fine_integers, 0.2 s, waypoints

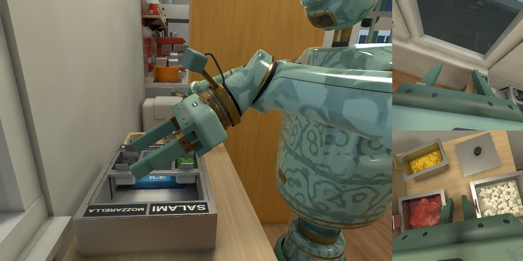R 517 -574 138, 50 4 -86, 9 -100 0, 21. L 509 320 384, 85 17 -50, 20 -98 1, 72. Base. Camera 437 643 541, -3 -94 -34, -100 2 2
51679,-57395,13835,-30088,-1391,-8125,2065,50873,32009,38359,-26340,-2687,-15171,7166,0,0,0

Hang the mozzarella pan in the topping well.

50710,-60434,13407,-30073,-1416,-8346,2065,50880,32034,38351,-26336,-2694,-15169,7166,-12,12,-3
